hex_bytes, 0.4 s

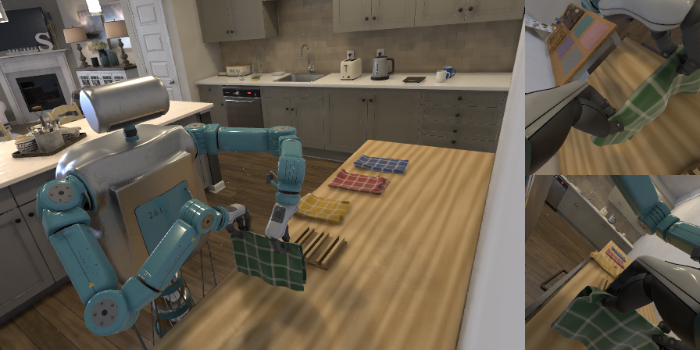R -125 575 832, 17 95 25, 55 -30 78, 1, tips 12 36 125, 19 51 126, 5 53 126. L -4 577 749, 17 96 22, 56 -28 78, 0, tips 15 -35 125, 20 -50 125, 5 -51 126. Base. Camera 1616, -5 43 90, 99 11 0

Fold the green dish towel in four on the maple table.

8007B58397DB7F27FBFFF8008008008008008008008008007F87BA83C7E780C803FFF800800800800800800800800800800800800
